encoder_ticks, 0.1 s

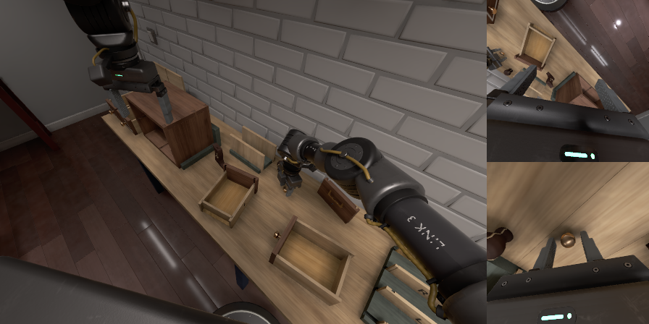R joints 79 -13 -140 35 -50 29 -146, 627 -60 882, 0 0 -100, -87 -49 0, 46. L joints 144 39 -131 109 -75 36 151, 473 336 1299, 0 0 -100, 0 100 0, 110. Torso joints 878. Base. Camera 127 17 1573, 66 14 -74, 21 -98 0
2950,1901,459,2442,1477,2382,383,46,3682,2489,561,3294,1198,2460,3763,110,878,0,0,2048

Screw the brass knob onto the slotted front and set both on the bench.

2950,1900,459,2441,1477,2382,383,46,3682,2490,560,3293,1198,2460,3762,110,878,0,0,2048
